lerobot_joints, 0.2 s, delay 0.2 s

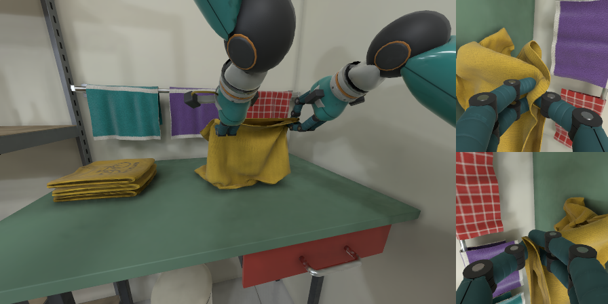R joints 38 42 -7 118 24 -77 -150, 597 -272 1058, 89 5 -46, -46 -3 -89, 0, tips 0 -5 145, 12 4 147, -12 6 147. L joints 135 13 -124 92 -121 59 130, 585 -70 1052, 88 4 -47, 47 2 88, 0, tips 0 7 146, 12 -4 148, -12 -3 147. Torso joints 481. Base. Head -10 15. Camera 200 -16 1086, 95 -17 -26, -17 -98 0
{"right_j1.pos": 38.5, "right_j2.pos": 41.7, "right_j3.pos": -7.1, "right_j4.pos": 117.6, "right_j5.pos": 24.2, "right_j6.pos": -77.1, "right_j7.pos": -149.9, "right_grip.pos": 0, "right_thumb_x.pos": 0.0, "right_thumb_y.pos": -5.0, "right_thumb_z.pos": 145.3, "right_index_x.pos": 11.5, "right_index_y.pos": 4.2, "right_index_z.pos": 147.2, "right_middle_x.pos": -11.5, "right_middle_y.pos": 5.9, "right_middle_z.pos": 147.3, "left_j1.pos": 135.4, "left_j2.pos": 13.0, "left_j3.pos": -124.1, "left_j4.pos": 92.2, "left_j5.pos": -121.5, "left_j6.pos": 58.9, "left_j7.pos": 130.0, "left_grip.pos": 0, "left_thumb_x.pos": 0.0, "left_thumb_y.pos": 7.2, "left_thumb_z.pos": 146.1, "left_index_x.pos": 11.5, "left_index_y.pos": -3.7, "left_index_z.pos": 147.7, "left_middle_x.pos": -11.5, "left_middle_y.pos": -2.9, "left_middle_z.pos": 147.5, "t1.pos": 481.4, "forward.pos": 0.0, "left.pos": 0.0, "turn_left.pos": 0.0, "pan.pos": -10.0, "tilt.pos": 15.0}

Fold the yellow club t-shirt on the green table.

{"right_j1.pos": 32.4, "right_j2.pos": 41.2, "right_j3.pos": -6.6, "right_j4.pos": 122.2, "right_j5.pos": 22.1, "right_j6.pos": -76.0, "right_j7.pos": -149.2, "right_grip.pos": 0, "right_thumb_x.pos": 0.0, "right_thumb_y.pos": 17.9, "right_thumb_z.pos": 131.9, "right_index_x.pos": 11.5, "right_index_y.pos": -14.8, "right_index_z.pos": 136.9, "right_middle_x.pos": -11.5, "right_middle_y.pos": -13.2, "right_middle_z.pos": 137.0, "left_j1.pos": 134.3, "left_j2.pos": 11.0, "left_j3.pos": -123.8, "left_j4.pos": 95.9, "left_j5.pos": -123.9, "left_j6.pos": 62.5, "left_j7.pos": 135.4, "left_grip.pos": 0, "left_thumb_x.pos": 0.0, "left_thumb_y.pos": -17.4, "left_thumb_z.pos": 131.9, "left_index_x.pos": 11.5, "left_index_y.pos": 17.0, "left_index_z.pos": 136.8, "left_middle_x.pos": -11.5, "left_middle_y.pos": 16.3, "left_middle_z.pos": 137.3, "t1.pos": 481.8, "forward.pos": -0.2, "left.pos": 0.1, "turn_left.pos": 0.0, "pan.pos": -10.0, "tilt.pos": 14.9}
